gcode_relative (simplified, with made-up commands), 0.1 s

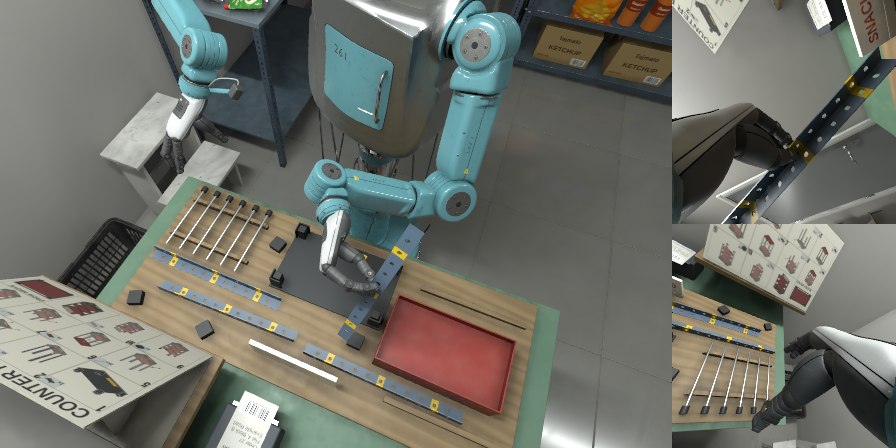R 484 -123 1097, -6 8 -100, 99 -10 -7, 96, tips 15 -12 123, 21 106 124, 4 106 125. L 468 361 1131, -8 99 -11, -98 -10 -16, 0, tips 17 -41 124, 23 -54 126, 4 -51 125. Base. Camera 695 504 1785, -36 -36 -86, -70 72 -1

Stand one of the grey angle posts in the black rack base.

T2 G91 G1 X-5.5 Y-1.5 Z2.1 A1.3 B2.2 C2.2 S0.0
